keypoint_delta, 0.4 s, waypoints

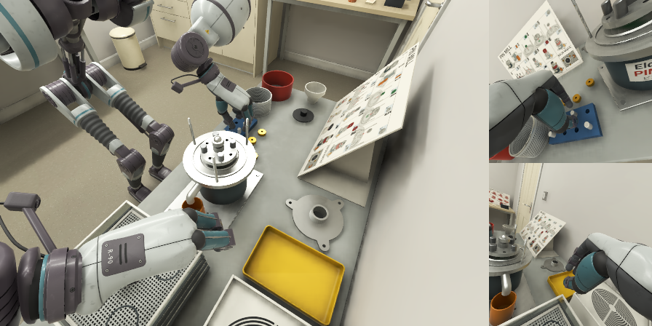R -62 357 134, 36 87 32, 89 -43 16, 15, tips 21 40 153, 30 76 154, 6 75 154. L -17 491 559, 11 99 5, -94 9 33, 10, tips 21 -36 153, 23 -80 154, 9 -54 92. Base. Camera 540, 0 77 63, 100 -1 0

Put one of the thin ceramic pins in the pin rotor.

R500502501498501499499501499t500500500i500500500m500500500 L499507501508499497493500502t500494500i500504500m500500499 B500500500
